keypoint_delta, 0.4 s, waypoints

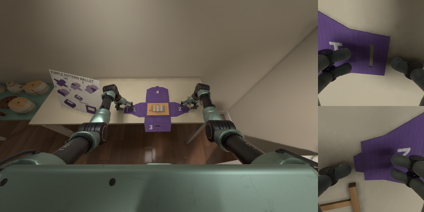R 235 748 464, -19 98 0, -98 -19 -1, 54, tips 0 -36 134, 12 35 135, -12 35 135. L -268 749 456, 19 98 0, -98 19 -2, 54, tips 0 36 134, 12 -35 135, -12 -35 135. Base. Head 0 57. Camera 765, 0 84 54, 100 0 0

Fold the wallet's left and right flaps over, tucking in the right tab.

R500505500504501501496499500t500500500i500500500m500500500 L500505500496500500504498500t500499500i500500500m500500500 B500500500
